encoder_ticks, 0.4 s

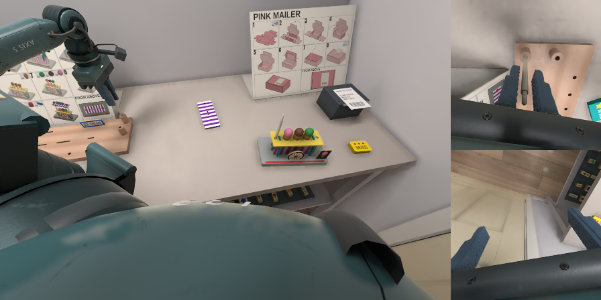R joints 151 70 -117 113 -60 111 -119, 331 -335 1143, 0 0 -100, 30 95 0, 110. L joints 106 99 -105 92 -92 91 -66, 321 592 916, 0 0 -100, -86 -51 0, 19. Torso joints 357. Base. Head 31 53. Camera 93 38 1277, 52 31 -80, 51 -86 0
3764,2844,717,3331,1370,3307,692,110,3251,3171,858,3096,997,3081,1299,19,357,0,0,2048,2397,2648

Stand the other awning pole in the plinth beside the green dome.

3764,2844,717,3331,1370,3307,692,110,3252,3171,858,3096,997,3082,1299,0,357,0,0,2048,2396,2647
